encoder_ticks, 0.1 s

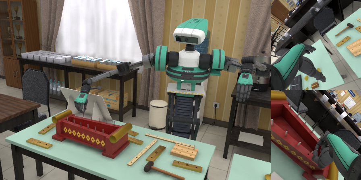R joints -10 69 14 60 99 -48 -43, 404 -686 176, 6 0 -100, 100 -5 6, 0, tips 19 37 106, 19 54 108, 7 44 65, -10 42 57, -22 41 52. L joints 43 82 -22 123 80 -74 24, 437 300 414, -1 0 -100, -97 24 1, 96, tips 15 12 123, 21 -106 124, 4 -106 125, -13 -107 122, -28 -104 102. Torso joints 324. Base. Camera 1902 -36 867, -94 -18 -30, -20 98 4
1940,2837,2208,2733,3171,1506,1561,0,19,37,106,19,54,108,7,44,65,-10,42,57,-22,41,52,2535,2985,1794,3453,2961,1201,2318,96,15,12,123,21,-106,124,4,-106,125,-13,-107,122,-28,-104,102,324,0,0,2048

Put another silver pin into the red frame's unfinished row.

1914,2825,2232,2745,3171,1519,1554,0,19,41,105,19,50,106,7,44,65,-10,42,57,-21,41,52,2535,2985,1795,3453,2961,1201,2318,96,15,12,123,21,-106,124,4,-106,125,-13,-107,122,-28,-104,102,324,0,0,2048
